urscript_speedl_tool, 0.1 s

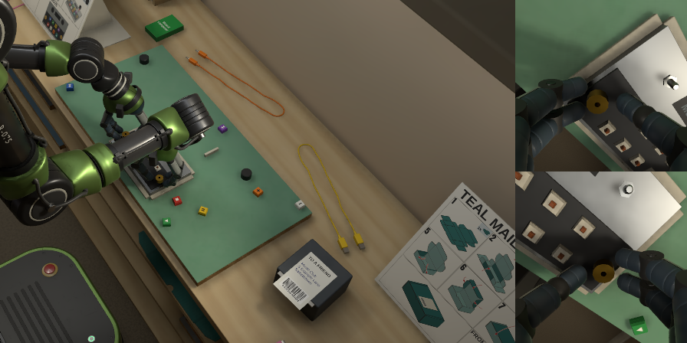R -107 1156 821, 0 100 0, 99 0 -12, 24, tips 0 -21 145, 12 20 146, -12 20 146. L -193 1157 943, 0 100 0, 100 0 -10, 24, tips 0 21 146, 12 -20 146, -12 -20 146. Base. Camera 1215, 8 80 59, 99 -10 0

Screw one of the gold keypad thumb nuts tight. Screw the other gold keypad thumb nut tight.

speedl(in_tool([0.000, 0.000, 0.000, 0.00, 0.00, 0.00]), a=5) # right
rq_move(206) # right
set_thumb([0.000, 0.000, 0.000]) # right
set_index([0.000, 0.000, 0.000]) # right
set_middle([0.000, 0.000, 0.000]) # right
speedl(in_tool([0.000, 0.000, 0.000, 0.00, 0.00, 0.00]), a=5) # left
rq_move(206) # left
set_thumb([0.000, 0.000, 0.000]) # left
set_index([0.000, 0.000, 0.000]) # left
set_middle([0.000, 0.000, 0.000]) # left
set_base([0.000, 0.000, 0.00])
